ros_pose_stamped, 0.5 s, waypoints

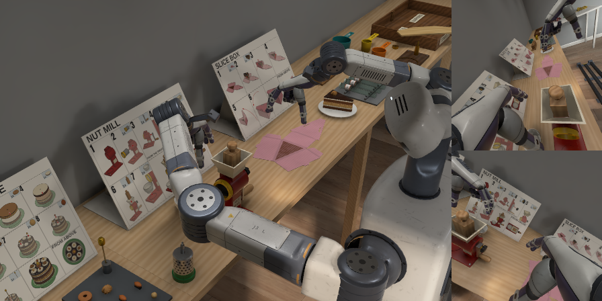R 537 -324 1123, 0 17 -99, 100 -2 0, 96, tips 15 -11 123, 24 106 124, 6 105 125, -10 40 66, -22 39 60. L 655 -80 1077, -17 -18 -97, -43 90 -9, 94, tips 15 8 124, 23 -101 125, 6 -102 126, -10 -41 65, -21 -40 58. Base. Camera -162 987 1956, 48 -69 -55, -82 -58 1
right_pose: {position: {x: 0.5369, y: -0.3239, z: 1.1229}, orientation: {x: -0.711, y: -0.698, z: -0.061, w: 0.060}}
right_gripper: {position: 0.0960}
right_thumb: {thumb_x: 0.0151, thumb_y: -0.0110, thumb_z: 0.1231}
right_index: {index_x: 0.0241, index_y: 0.1056, index_z: 0.1242}
right_middle: {middle_x: 0.0065, middle_y: 0.1054, middle_z: 0.1255}
right_ring: {ring_x: -0.0100, ring_y: 0.0398, ring_z: 0.0664}
right_little: {little_x: -0.0215, little_y: 0.0388, little_z: 0.0596}
left_pose: {position: {x: 0.6551, y: -0.0804, z: 1.0765}, orientation: {x: 0.214, y: -0.969, z: 0.069, w: 0.101}}
left_gripper: {position: 0.0941}
left_thumb: {thumb_x: 0.0150, thumb_y: 0.0078, thumb_z: 0.1244}
left_index: {index_x: 0.0235, index_y: -0.1011, index_z: 0.1253}
left_middle: {middle_x: 0.0061, middle_y: -0.1016, middle_z: 0.1258}
left_ring: {ring_x: -0.0102, ring_y: -0.0406, ring_z: 0.0651}
left_little: {little_x: -0.0214, little_y: -0.0396, little_z: 0.0580}
base: {forward: 0.0000, left: 0.0000, turn_left: 0.000}

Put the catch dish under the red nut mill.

right_pose: {position: {x: 0.5363, y: -0.3245, z: 1.1228}, orientation: {x: -0.711, y: -0.698, z: -0.061, w: 0.060}}
right_thumb: {thumb_x: 0.0151, thumb_y: -0.0111, thumb_z: 0.1231}
right_index: {index_x: 0.0240, index_y: 0.1061, index_z: 0.1243}
right_middle: {middle_x: 0.0064, middle_y: 0.1058, middle_z: 0.1254}
right_ring: {ring_x: -0.0101, ring_y: 0.0400, ring_z: 0.0655}
right_little: {little_x: -0.0208, little_y: 0.0389, little_z: 0.0590}
left_pose: {position: {x: 0.7117, y: -0.0647, z: 0.9553}, orientation: {x: 0.438, y: -0.865, z: 0.123, w: 0.210}}
left_gripper: {position: 0.0943}
left_thumb: {thumb_x: 0.0149, thumb_y: 0.0069, thumb_z: 0.1245}
left_index: {index_x: 0.0240, index_y: -0.1008, index_z: 0.1252}
left_middle: {middle_x: 0.0061, middle_y: -0.1024, middle_z: 0.1257}
left_ring: {ring_x: -0.0102, ring_y: -0.0407, ring_z: 0.0657}
left_little: {little_x: -0.0208, little_y: -0.0396, little_z: 0.0595}
base: {forward: -0.0001, left: -0.0002, turn_left: 0.000}
